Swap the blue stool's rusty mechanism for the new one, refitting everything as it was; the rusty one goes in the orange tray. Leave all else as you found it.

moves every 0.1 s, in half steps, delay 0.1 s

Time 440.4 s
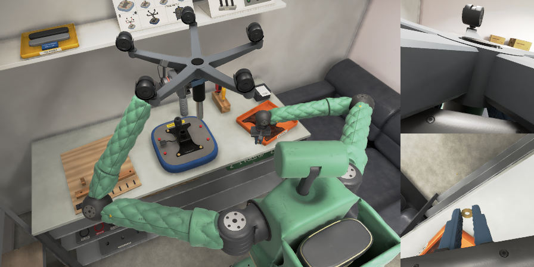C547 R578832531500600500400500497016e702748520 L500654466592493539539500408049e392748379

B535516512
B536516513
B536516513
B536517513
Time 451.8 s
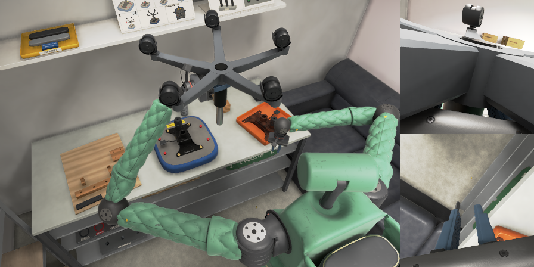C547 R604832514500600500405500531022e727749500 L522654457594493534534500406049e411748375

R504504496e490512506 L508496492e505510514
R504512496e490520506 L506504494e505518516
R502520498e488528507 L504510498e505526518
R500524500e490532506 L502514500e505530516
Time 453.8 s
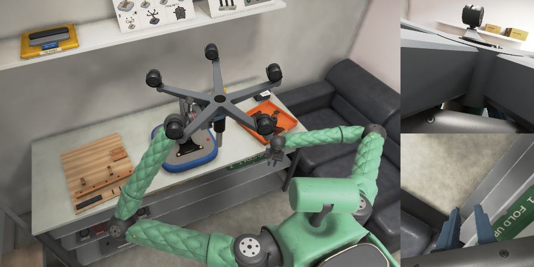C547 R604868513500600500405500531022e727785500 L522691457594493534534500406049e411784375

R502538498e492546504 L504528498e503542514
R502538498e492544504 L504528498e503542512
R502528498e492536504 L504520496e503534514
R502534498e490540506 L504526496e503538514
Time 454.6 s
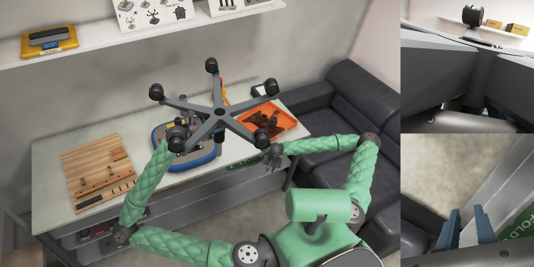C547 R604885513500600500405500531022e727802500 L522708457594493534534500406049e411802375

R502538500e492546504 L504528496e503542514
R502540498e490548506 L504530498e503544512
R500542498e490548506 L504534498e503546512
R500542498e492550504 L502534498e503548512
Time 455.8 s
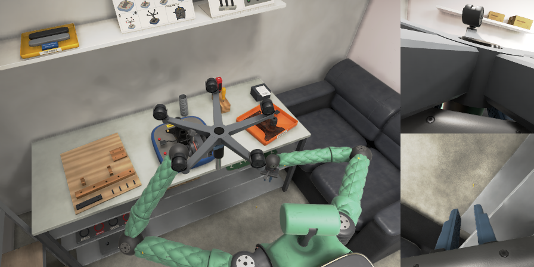C547 R604912513500600500405500531022e727830500 L522735457594493534534500406049e411829375

R500540500e492546504 L502532498e503544512
R502540498e492546504 L504530498e503544512
R502538498e494548504 L504530498e503542512
R502536498e494548504 L504526498e503540514
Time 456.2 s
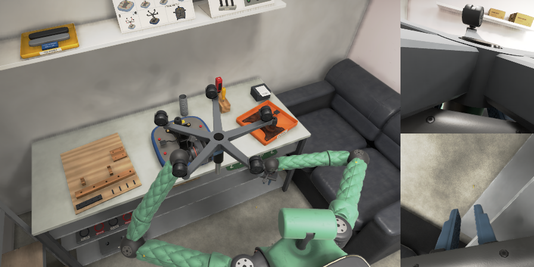C547 R604923513500600500405500531022e727839500 L522745456594493534534500406049e411839375

R500530500e494542504 L502520498e505538518
R500524500e494534504 L504512498e503530514
R502516500e490526504 L504506498
R502510498 L504502496
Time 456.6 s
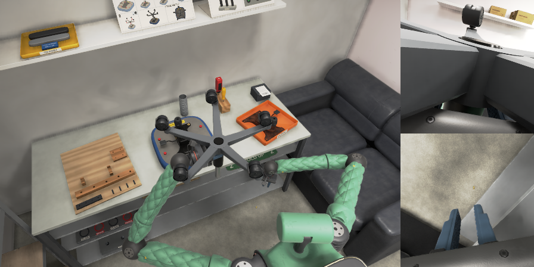C547 R604930514500600500405500531022e727847500 L522752457594493534534500406049e411846376

hold
hold
hold
R502516500502500500500
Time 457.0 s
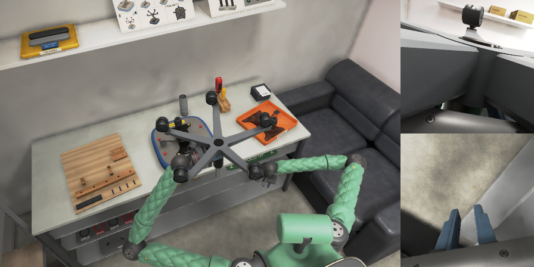C547 R604931513500600500405500531022e727849500 L522754456594493534534500406049e411848375

R504538502504502500500
R504568506504504498500
R504592510506506498500
R506612510508506498500e469546513
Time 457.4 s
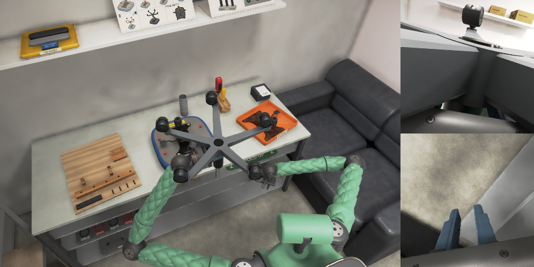C547 R605937514500600502405500532022e726852500 L522754456594493534534500406049e411848375

R508620510510506498500
R507622512510506496500
R508626510510506496500
R506622510510506498500e460558510
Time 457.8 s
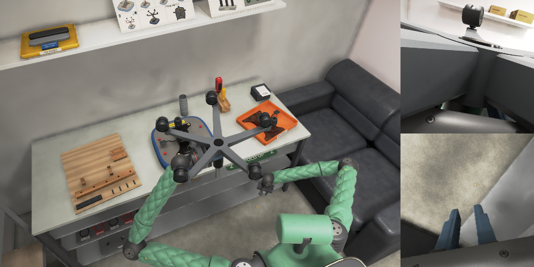C547 R606965517504600508407501536022e721863502 L522754456594493534534500406049e411848376

R508626510510508498500
R507620512512506497500
R507626512510506496500
R505624518510506496500
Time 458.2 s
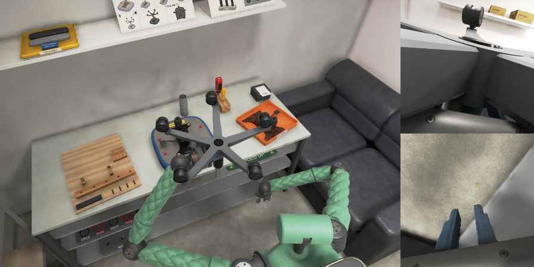C547 R607992519507599514409500541022e713876503 L522754456594493534534500406049e411848376

R505620522512506497500e444568501
R503620530512504497500e442564501
R502618538512504495500 L504488498
R500616546512502495500
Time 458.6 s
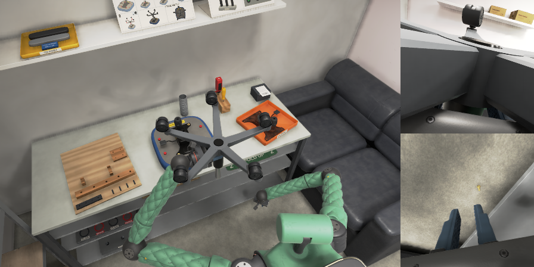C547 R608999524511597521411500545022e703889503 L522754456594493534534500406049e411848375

R500608552512500495500
R499596554510500496500
R497584554510500498500
R498558542508500498500
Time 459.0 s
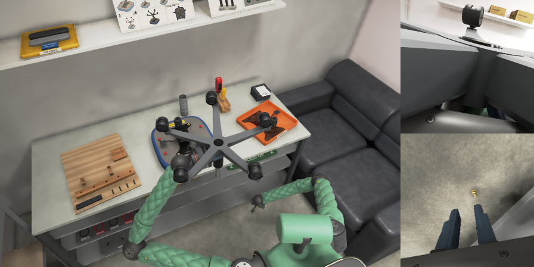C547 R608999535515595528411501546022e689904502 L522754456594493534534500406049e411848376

R499538526506500498500
R499516514
hold
hold
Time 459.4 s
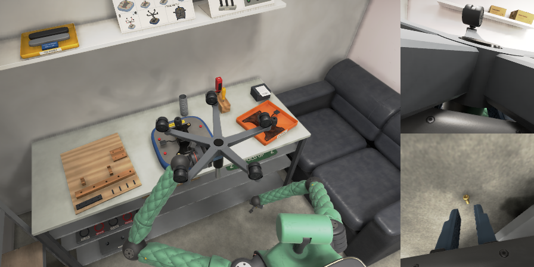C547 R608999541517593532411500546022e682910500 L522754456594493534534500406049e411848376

R500496500
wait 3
R500498502
hold
hold
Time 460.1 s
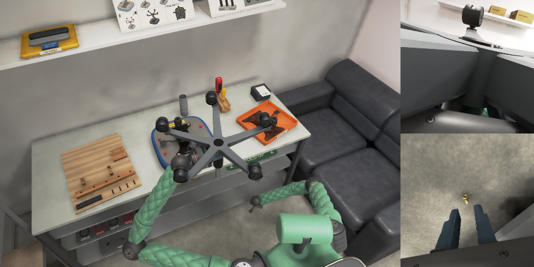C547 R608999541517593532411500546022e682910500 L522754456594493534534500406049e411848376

hold
R500506498
R500518496
R500522496
R500520498
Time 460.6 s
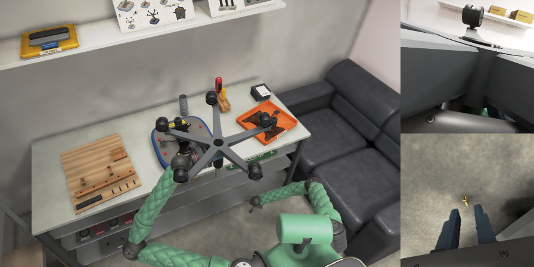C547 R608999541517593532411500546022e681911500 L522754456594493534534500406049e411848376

R500518500
R500514500
R502512502
R500510500
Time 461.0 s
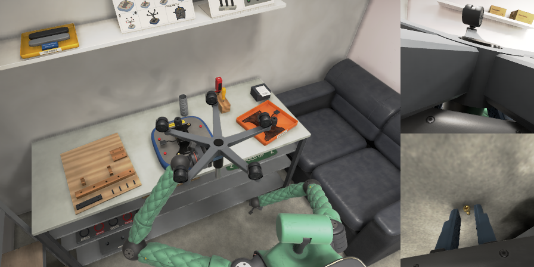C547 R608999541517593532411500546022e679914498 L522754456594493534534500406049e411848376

R500506498
hold
hold
R500498500500502500486
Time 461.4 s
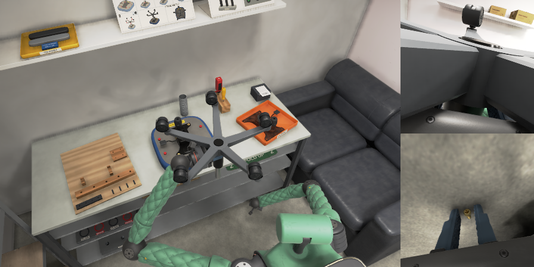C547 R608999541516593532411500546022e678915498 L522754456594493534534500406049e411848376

hold
hold
hold
hold
R500498500500500502497
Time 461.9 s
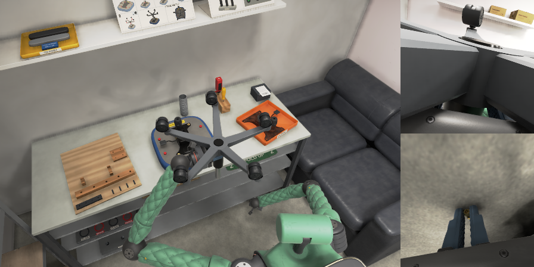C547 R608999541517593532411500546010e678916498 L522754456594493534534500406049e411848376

hold
hold
R500482500
R502466498e503480512
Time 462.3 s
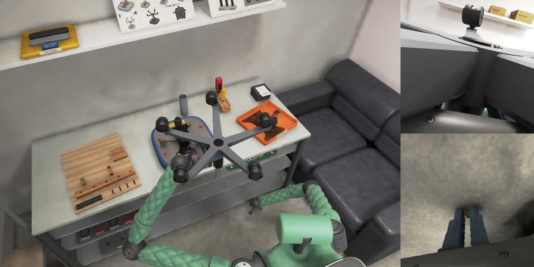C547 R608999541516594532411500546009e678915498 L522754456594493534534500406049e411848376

R502452494e513474513
R501444486498502500500
R503434470496506502500
R504420458494510504500
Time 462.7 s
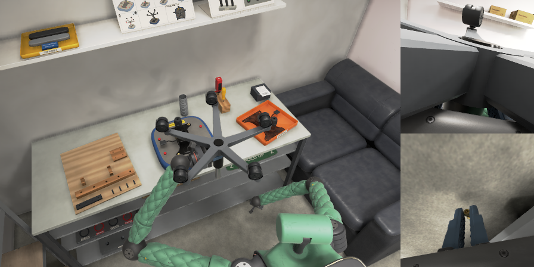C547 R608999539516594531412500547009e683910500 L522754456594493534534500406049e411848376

R506412448492510504500
R505408446490510504500
R504404450490512506500
R502400454492512506500
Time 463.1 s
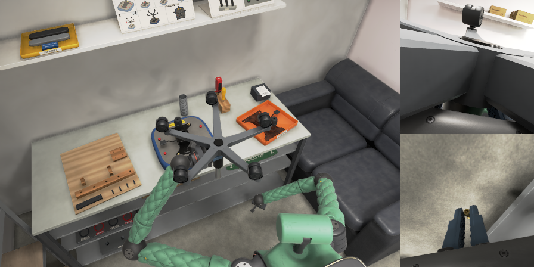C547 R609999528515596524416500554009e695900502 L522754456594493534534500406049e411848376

R500400462492512506500e540454504
R501396468492512504500
R499396476492510504500
R499394482492510506500
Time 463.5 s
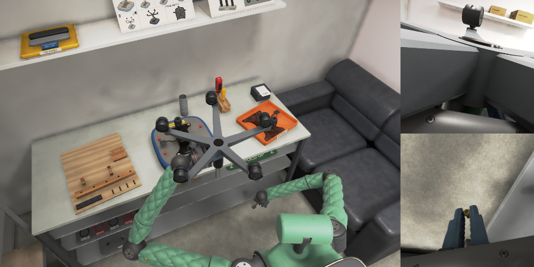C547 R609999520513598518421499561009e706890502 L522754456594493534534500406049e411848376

R498390490492510506500
R498392490492510506500
R496394490494510506500e524454501
R498390490494510504500
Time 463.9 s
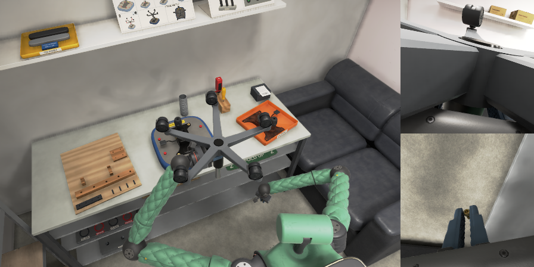C547 R608989517509599512426499567009e715880501 L522754456594493534534500406049e411848376

R496392490492510504500
R496390490492510506500
R496394490494510506500
R498392490494510506500e516456499
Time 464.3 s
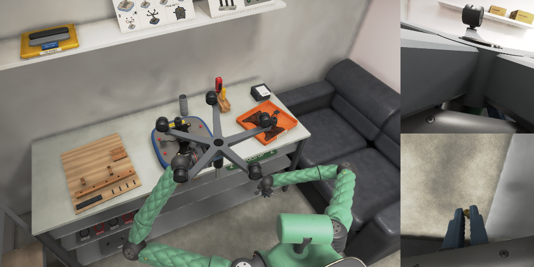C547 R607966515506600507431499572009e722870500 L522754456594493534534500406049e411848375

R498394490494510506500e514456499
R496392492494510504500
R496400490494508504500
R498414492494508504500
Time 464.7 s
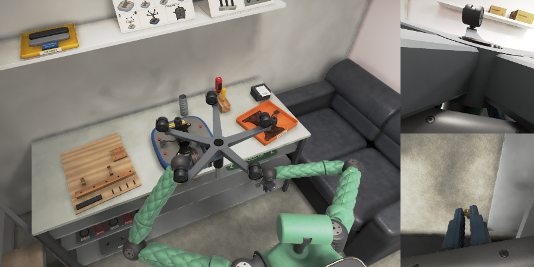C547 R606944514502600503436499577009e727860499 L522754456594493534534500406049e411848376

R500436494496506504500
R500458496496504502500
R500478498
hold
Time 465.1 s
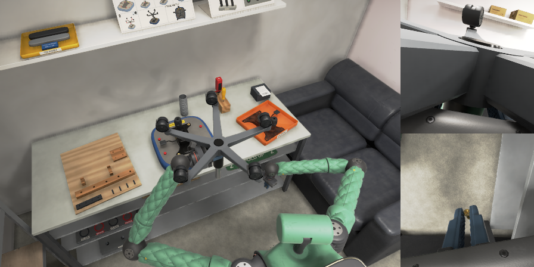C547 R606932513500600500439500579009e729856498 L522754456594493534534500406049e411848376

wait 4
R502498498
hold
hold
hold
R502496498 L502486498
R502490498e494494504 L502482498e503496512
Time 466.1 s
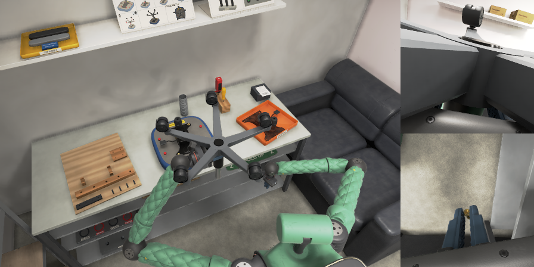C547 R606932512500600500439500579009e729856498 L522754456594493534534500406049e411848376

R502484500e494486504 L504474498e503488512
R500478500e494482504 L504468498e502480510
R502472498e494478504 L504462496e504474508
R502466498e494472504 L504458496e502470510
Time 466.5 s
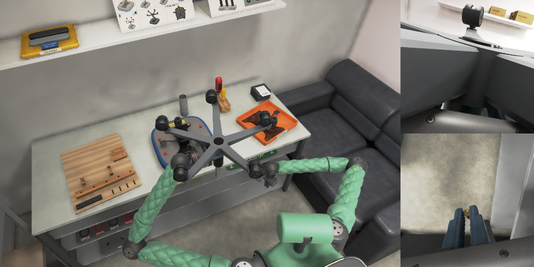C547 R606930513500600500439500579009e730853498 L522752457594493534534500406049e411845376

R502460498e494468504 L502450498e505466514
R500452498e494464504 L502444498e505460516
R500448500e494460504 L502438498e505456514
R502450500e494460504 L504440496e503456512
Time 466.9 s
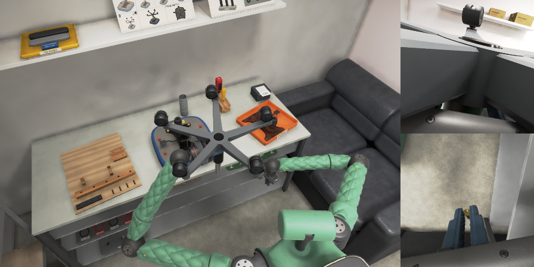C547 R606921512500600500439500579009e730845498 L522743457594493534534500406049e411838376

R502460498e494466504 L504450498e503462512
R502466498e494472504 L504458498e504470510
R500462500e492468504 L504454498e502466510
R500454500e492462504 L504446498e502458510
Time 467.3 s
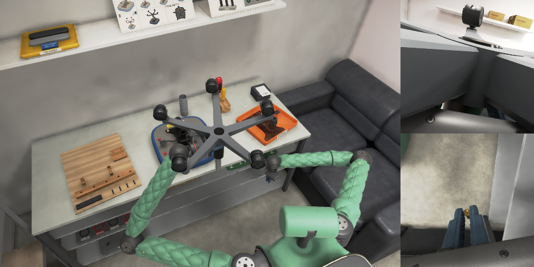C547 R606912512500600500439500579009e730837498 L522735457594493534534500406049e411829376

R502450498e494458504 L504440496e503454512
R502458498e494464504 L504448496e503462512
R502460498e492468504 L504450498e503464512
R500458500e492466504 L502450500e503464512
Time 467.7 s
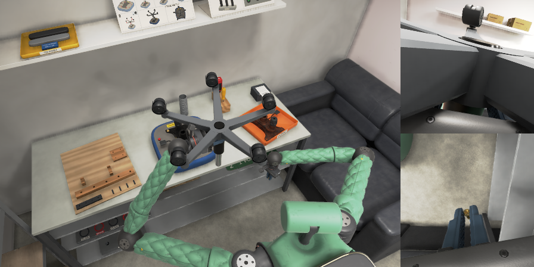C547 R606903512500600500439500579009e730828498 L522726456594493534534500406049e411820376

R502456500e492462504 L502446498e503460512
R502456498e492462504 L504448496e502460510
R502454498e492460504 L504444496e502458510
R502452498e492458504 L504442496e503456512
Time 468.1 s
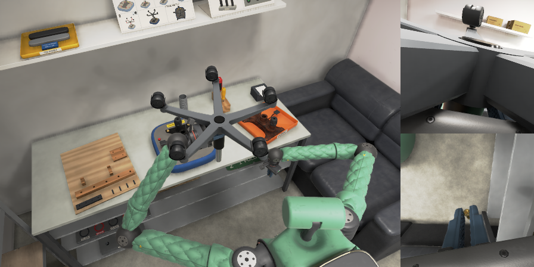C547 R606894512500600500439500579009e730819497 L522717457594493534534500406049e411811376

R502452498e492458504 L502442498e503456512
R500452498e492458504 L504444498e503456512
R500450500e492456504 L504442498e503454512
R502450500e492456504 L504440498e503452512
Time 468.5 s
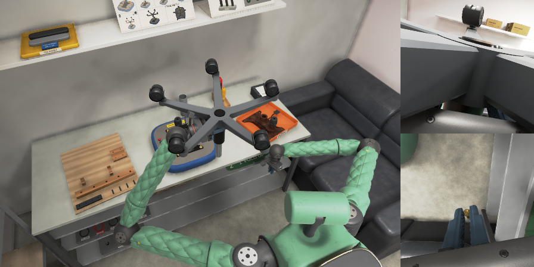C547 R606885512500600500439500579009e730810497 L522707457594493534534500406049e411802376

R502450498e492456504 L502438498e503454512
R502452498e492458504 L504444496e503456512
R502452498e492458504 L504444496e502456510
R502452498e492458504 L504444498e503456512
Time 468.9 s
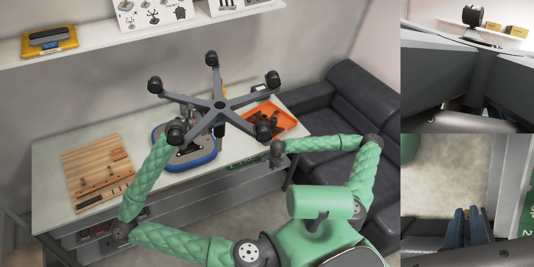C547 R606875512500600500439500579009e730799497 L522697457594493534534500406049e411792376

R502450498e492458504 L502440498e505454514
R502450500e490456506 L504442498e505456512
R502454498e492458506 L504442496e505458512
R500452498e492462506 L504444496e505458514
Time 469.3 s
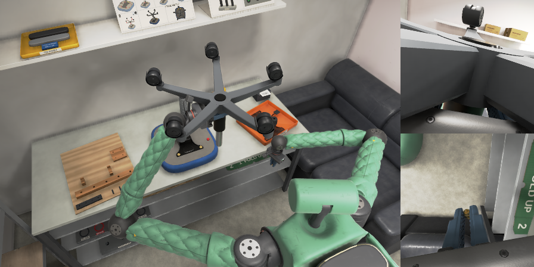C547 R606865513500600500439500579009e730789497 L522687457594493534534500406049e411782376

R502460498e492468504 L502450496e505464512
R502458498e492464504 L504448498e505462512
R502452498e492458504 L504442498e505456514
R502450498e490458506 L504442496e505454514
